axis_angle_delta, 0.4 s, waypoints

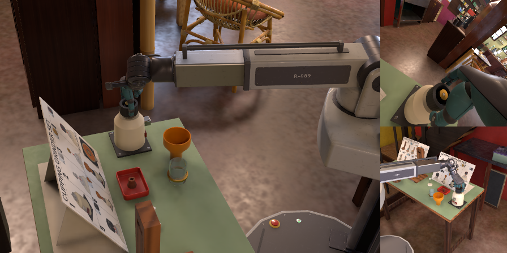R 741 107 167, -1 0 -100, 56 -83 -1, 71, tips 15 4 122, 24 90 123, 6 90 123, -8 29 72, -18 31 63. Camera 228 1256 1132, 19 -74 -64, -95 -30 6

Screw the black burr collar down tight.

position: 0.0 0.1 0.0; rotation: 0.00 -0.01 1.00 48.8; gripper: 7.0; thumb: 0.0 0.2 0.0; index: 0.0 0.0 0.0; middle: 0.0 0.0 0.0; ring: 0.0 0.2 0.5; little: 0.0 0.1 0.6
